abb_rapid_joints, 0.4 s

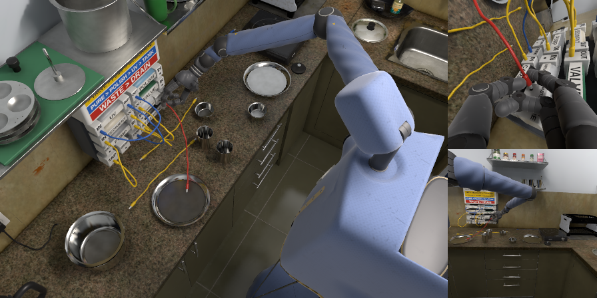R joints 79 54 -100 86 -22 26 79, 921 -235 192, 32 77 -55, 44 40 81, 0, tips 0 -5 166, 15 17 179, -15 -25 119. Torso joints 857. Base. Camera 106 567 1502, 30 -47 -83, -84 -54 0
MoveAbsJ [79.4,54.0,-100.3,86.3,-21.8,25.7,78.5], vmax, fine, tool0;
g_MoveTo 0.0;
Set_thumb [0.0,-4.8,165.6];
Set_index [15.2,16.8,178.8];
Set_middle [-15.2,-25.3,118.8];
Set_torso [856.7];
Set_base [0.0,0.0,0.0];

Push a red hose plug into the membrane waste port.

MoveAbsJ [79.3,53.3,-100.3,85.4,-22.1,25.8,78.5], vmax, fine, tool0;
Set_thumb [0.0,7.8,156.2];
Set_index [15.2,-2.1,171.5];
Set_middle [-15.2,-25.6,118.5];
Set_base [-0.1,-0.1,0.0];
